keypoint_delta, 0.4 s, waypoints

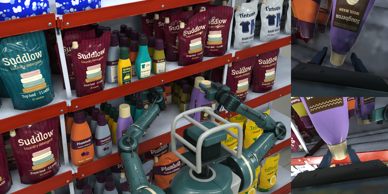R 294 831 1689, -42 0 91, -91 0 -42, 47. L 0 899 1816, -32 0 95, -95 1 -32, 75. Base. Camera 2121, 0 47 88, 100 0 0

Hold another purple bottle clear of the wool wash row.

R500499499491499497509499505 L494499516500500500501500499
